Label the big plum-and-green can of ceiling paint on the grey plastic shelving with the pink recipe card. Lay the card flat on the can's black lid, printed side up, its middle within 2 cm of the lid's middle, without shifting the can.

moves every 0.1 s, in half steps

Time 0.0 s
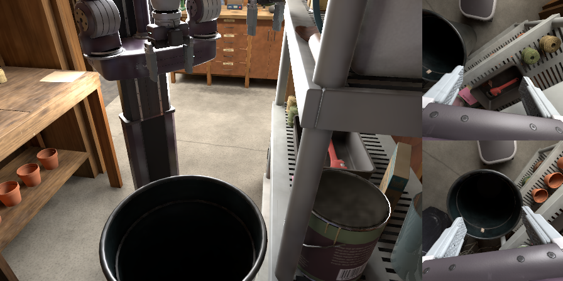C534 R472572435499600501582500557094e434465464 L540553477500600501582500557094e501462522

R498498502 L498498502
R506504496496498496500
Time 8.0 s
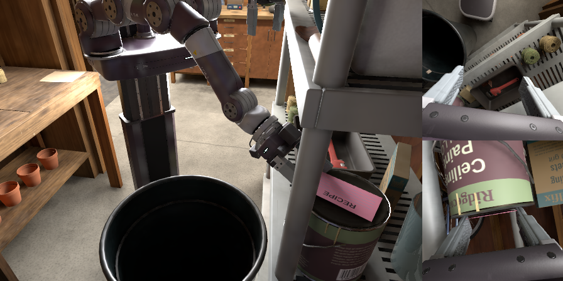C534 R555600360568545443565500576076e475529428 L540553477499600501582500557094e500462522

hold
hold
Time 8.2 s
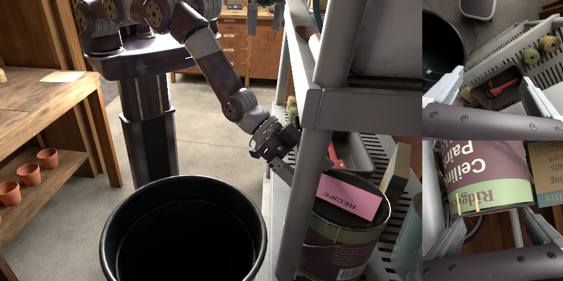C534 R555600360568545443564500576094e475530427 L540553477499600501582500557094e500462522

hold
R496496504
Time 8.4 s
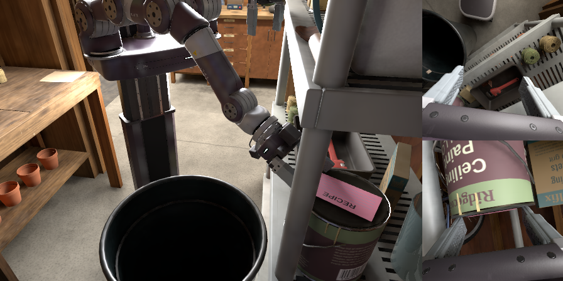C534 R555600360568545442565500576094e475530427 L540553477499600501582500557094e500462522

R488484510
R478468520
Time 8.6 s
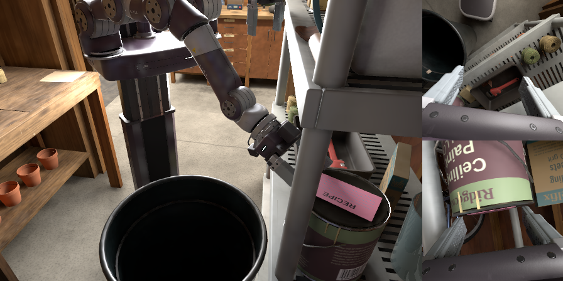C534 R554599361568545442565500576094e475528428 L540553477499600501582500557094e500462522

R459460533
R445460547
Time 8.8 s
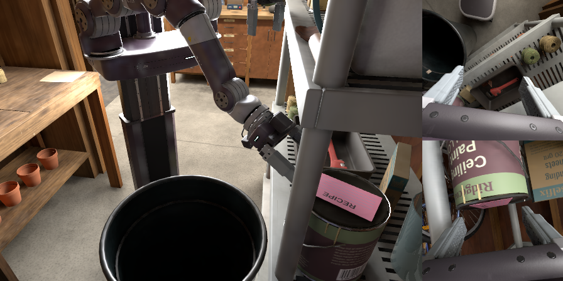C534 R549595365568545442565500576094e473520429 L540553477499600501582500557094e500462522

R437468553
R437476553
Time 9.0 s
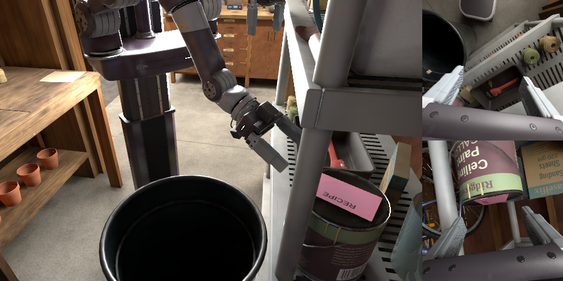C534 R542592371568545442565500576094e471512431 L540553477499600501582500557094e500462522

R439484551
R443488547
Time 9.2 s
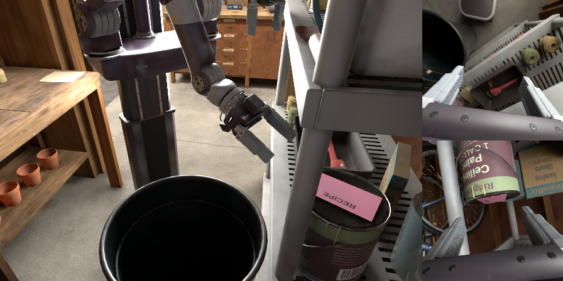C534 R536590376568545442565500576094e468507433 L540553477499600501582500557094e500462522

R453492539
R467492527
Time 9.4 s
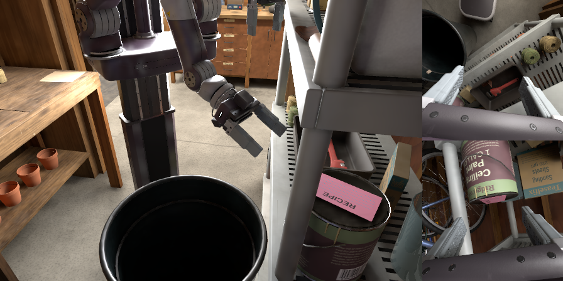C534 R532589380568545442565500576094e466503435 L540553477499600501582500557094e500462522

R482494516
hold
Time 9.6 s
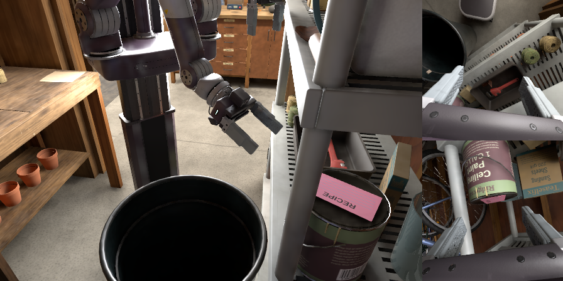C534 R530589381568545442565500576094e466502435 L540553477499600501582500557094e500462522

hold
hold
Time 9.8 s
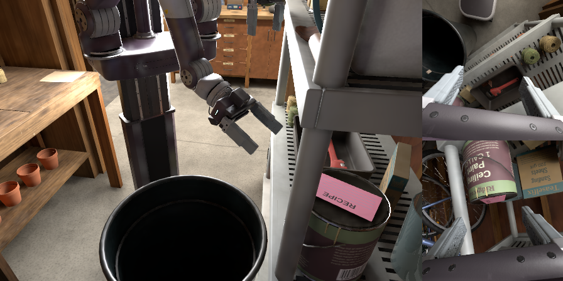C534 R530589381568545443565500576094e466502435 L540553477499600501582500557094e500462522

R498498502
hold
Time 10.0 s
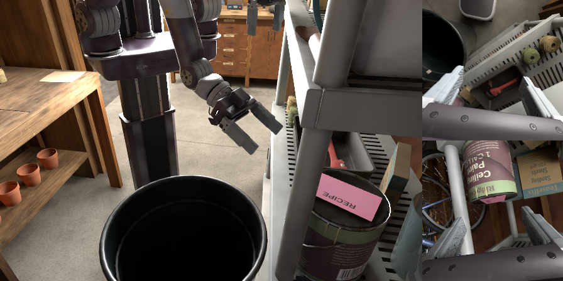C534 R530589381568546443565500576094e466502435 L540553477499600501582500557094e500462522

hold
hold
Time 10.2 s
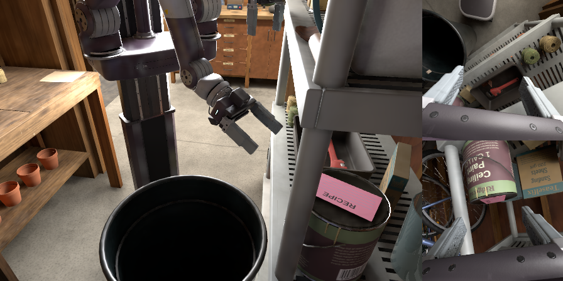C534 R530589381568545442565500576094e466502435 L540553477499600501582500557094e500462522

hold
hold
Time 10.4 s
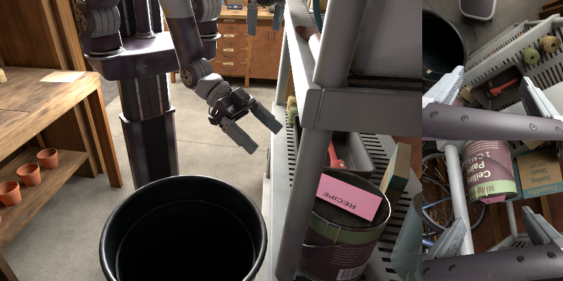C534 R530589381568545442565500576094e466502435 L540553477499600501582500557094e500462522

done
